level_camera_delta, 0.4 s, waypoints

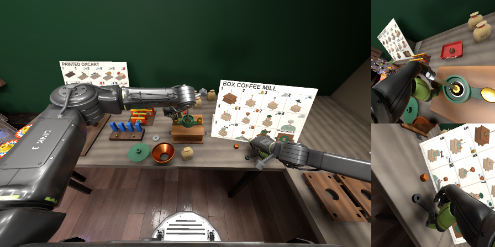R 349 539 312, 30 95 11, -33 0 94, 16, tips 17 25 107, 17 69 108, 6 44 74, -10 40 66, -21 39 60. L -49 444 450, 0 100 0, 58 0 -81, 19, tips 15 -29 124, 24 -63 125, 6 -62 125, -10 -40 66, -21 -39 59. Base. Head 0 47. Camera 558, 0 73 69, 100 0 0

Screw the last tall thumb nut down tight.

R500500500500500500499t500500500i500500499m500499500r500500500l500500500 L500500499500605499483t502480494i499510497m499509497r500500496l501500495 B500500500
